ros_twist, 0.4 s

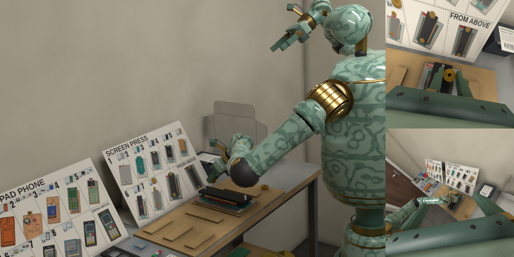R 368 -35 1406, 47 68 -56, 74 -65 -17, 110. L 530 202 943, 67 1 -74, 1 -100 0, 29. Base. Camera -635 1601 1705, 64 -71 -29, -76 -64 -8

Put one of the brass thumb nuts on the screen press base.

right_twist: {linear: {x: 0.000, y: 0.000, z: 0.000}, angular: {x: 0.00, y: 0.00, z: 0.00}}
right_gripper: {position: 0.110}
left_twist: {linear: {x: 0.002, y: 0.005, z: -0.002}, angular: {x: -0.01, y: 0.01, z: 0.02}}
left_gripper: {position: 0.023}
cmd_vel: {linear: {x: 0.000, y: 0.000}, angular: {z: 0.000}}
